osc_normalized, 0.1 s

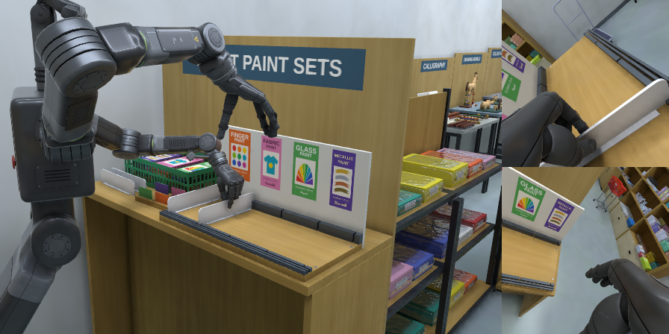R 383 -328 404, 0 0 -100, 100 0 0, 96, tips 15 -12 123, 21 106 124, 4 106 125, -13 107 122, -28 104 102. L 522 118 64, 1 -7 -100, -35 93 -7, 0, tips 16 -39 124, 17 -52 125, 6 -45 63, -10 -43 56, -22 -42 51. Base. Camera -47 -1308 613, 40 88 -26, 91 -41 2

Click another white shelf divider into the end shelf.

[-0.003, 0.001, 0.001, 0.000, 0.000, 0.000, -1.00, 0.000, 0.000, 0.000, 0.000, 0.000, 0.000, 0.000, 0.000, 0.000, 0.000, 0.000, 0.000, 0.000, 0.000, 0.000, -0.002, 0.001, -0.012, 0.000, 0.000, 0.000, 1.00, 0.019, -0.088, -0.088, 0.025, 0.087, -0.094, 0.000, 0.000, 0.000, 0.001, 0.008, 0.007, 0.000, 0.000, 0.000, 0.000, 0.000, 0.000]
